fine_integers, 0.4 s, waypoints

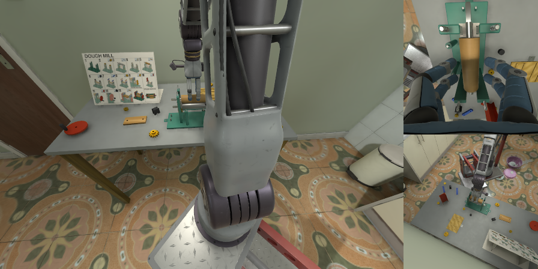R 672 -291 154, 1 1 -100, 68 -73 0, 50, tips 18 -33 146, 18 33 147, -18 34 147, -18 -34 146. Base. Head -51 47. Camera 291 128 480, 43 -53 -73, -78 -62 0
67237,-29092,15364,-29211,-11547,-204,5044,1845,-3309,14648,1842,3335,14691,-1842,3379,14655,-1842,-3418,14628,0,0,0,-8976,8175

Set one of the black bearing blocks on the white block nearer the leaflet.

71255,-26846,21534,-29190,-11540,-184,3321,1844,-2545,14548,1842,2260,14494,-1842,2245,14559,-1842,-2289,14533,2,2,4,-8947,8174
